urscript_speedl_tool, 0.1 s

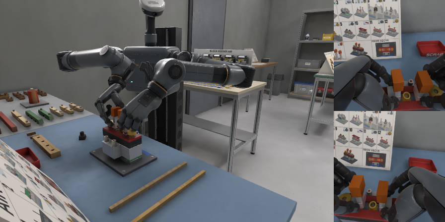R -177 253 678, 36 86 -37, -83 10 -55, 8, tips 17 30 123, 25 63 124, 6 45 64, -14 42 56. L -125 250 628, -40 85 34, 46 -14 88, 8, tips 18 -29 123, 25 -62 125, 6 -45 63, -14 -43 56. Base. Camera 375, 0 30 95, 100 0 0

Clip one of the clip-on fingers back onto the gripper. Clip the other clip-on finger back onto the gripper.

speedl(in_tool([0.000, 0.000, 0.000, 0.00, 0.00, 0.00]), a=5) # right
rq_move(255) # right
set_thumb([0.000, 0.000, 0.000]) # right
set_index([0.000, 0.000, 0.000]) # right
set_middle([0.000, 0.000, 0.000]) # right
set_ring([0.000, 0.000, 0.000]) # right
speedl(in_tool([0.013, 0.006, -0.019, 0.00, 0.00, 0.00]), a=5) # left
rq_move(255) # left
set_thumb([0.000, 0.000, 0.000]) # left
set_index([0.000, 0.000, 0.000]) # left
set_middle([0.000, 0.000, 0.000]) # left
set_ring([0.000, 0.000, 0.000]) # left
set_base([0.000, 0.000, 0.00])
